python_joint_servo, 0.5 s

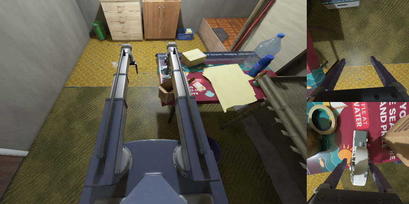R joints 0 175 175 0 -90 -74, 800 -169 97, 0 0 -100, -96 27 0, 68. L joints 0 155 188 0 -90 0, 793 170 97, 0 0 -100, 0 100 0, 80. Torso joints 567. Camera 31 -3 783, 53 -2 -85, -4 -100 0
right.servo_j([-0.001, 0.175, 0.175, 0.000, -1.572, -1.300])
right.gripper.move(0.068)
left.servo_j([0.000, 0.155, 0.188, 0.000, -1.571, 0.000])
left.gripper.move(0.080)
torso.move(0.567)

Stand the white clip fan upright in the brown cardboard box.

right.servo_j([-0.001, 0.175, 0.175, 0.000, -1.573, -1.304])
right.gripper.move(0.028)
torso.move(0.568)
